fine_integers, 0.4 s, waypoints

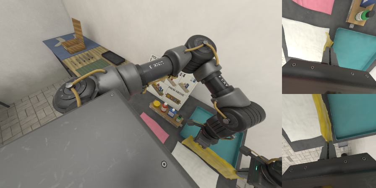R 435 -220 166, 0 0 -100, 99 15 0, 3. L 406 -23 165, 0 -1 -100, 99 15 0, 2. Base. Camera 94 62 710, 39 49 -78, 79 -62 0
43476,-22023,16599,20475,23821,47,274,40576,-2289,16501,20487,23746,-121,235,0,0,0

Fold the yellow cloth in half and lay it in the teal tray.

43667,-22179,16461,20510,23828,35,0,40769,-2424,16406,20510,23763,-121,413,0,0,0
